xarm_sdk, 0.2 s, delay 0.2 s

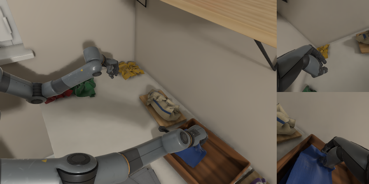R 849 -170 45, 33 8 -94, 91 22 34, 0, tips 17 42 121, 24 57 124, 6 58 124, -13 53 121. L 630 330 124, 11 8 -99, -78 -61 -14, 10, tips 17 -33 124, 25 -60 125, 6 -60 125, -14 -61 121. Camera 405 -538 740, 31 70 -64, 92 -38 3
right.set_servo_cartesian([849.4, -170.5, 45.2, 159.9, -0.1, 103.4])
right.set_gripper_position(0)
right.move_thumb(17.5, 42.4, 121.3)
right.move_index(24.4, 57.3, 123.9)
right.move_middle(5.6, 57.7, 123.9)
right.move_ring(-13.1, 53.0, 121.1)
left.set_servo_cartesian([629.9, 330.4, 124.4, -172.0, -0.1, -52.0])
left.set_gripper_position(93)
left.move_thumb(16.9, -33.1, 123.7)
left.move_index(24.7, -60.0, 124.9)
left.move_middle(5.6, -60.2, 124.8)
left.move_ring(-13.8, -60.7, 120.8)

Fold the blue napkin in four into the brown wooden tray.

right.set_servo_cartesian([856.0, -168.4, 32.5, 159.8, 0.0, 103.3])
right.move_thumb(18.7, 54.7, 116.2)
right.move_index(23.4, 47.3, 119.9)
right.move_middle(5.6, 53.7, 121.7)
right.move_ring(-13.2, 53.3, 121.1)
left.set_servo_cartesian([630.2, 330.8, 124.1, -172.1, -0.1, -51.9])
left.set_gripper_position(98)
left.move_thumb(16.9, -32.8, 123.8)
left.move_index(24.6, -60.6, 124.9)
left.move_middle(5.6, -60.3, 125.0)
left.move_ring(-14.0, -60.7, 120.8)
